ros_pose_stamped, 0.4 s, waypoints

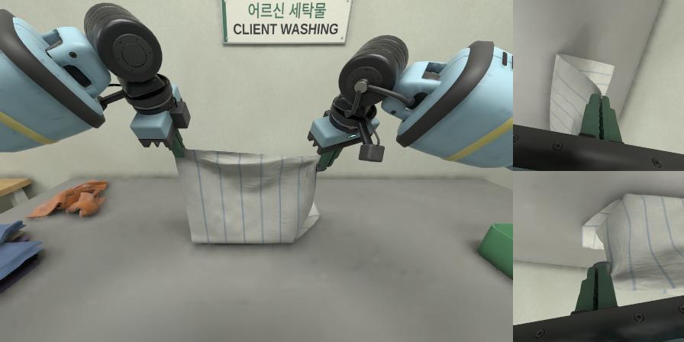R 653 -160 254, 54 0 -84, -29 94 -18, 2. L 643 167 284, 53 0 -85, 85 0 53, 2. Base. Head 0 24. Camera 244 0 413, 91 0 -41, 0 -100 0
right_pose: {position: {x: 0.6531, y: -0.1600, z: 0.2536}, orientation: {x: -0.165, y: 0.946, z: -0.047, w: 0.275}}
right_gripper: {position: 0.0024}
left_pose: {position: {x: 0.6426, y: 0.1665, z: 0.2836}, orientation: {x: 0.679, y: 0.681, z: 0.195, w: 0.194}}
left_gripper: {position: 0.0019}
base: {forward: 0.0000, left: 0.0000, turn_left: 0.000}
head: {pan: -0.002, tilt: 0.422}

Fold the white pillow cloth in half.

right_pose: {position: {x: 0.6666, y: -0.1598, z: 0.2533}, orientation: {x: -0.165, y: 0.946, z: -0.047, w: 0.275}}
left_pose: {position: {x: 0.6561, y: 0.1662, z: 0.2831}, orientation: {x: 0.679, y: 0.681, z: 0.193, w: 0.196}}
left_gripper: {position: 0.0000}
base: {forward: -0.0134, left: 0.0000, turn_left: 0.001}
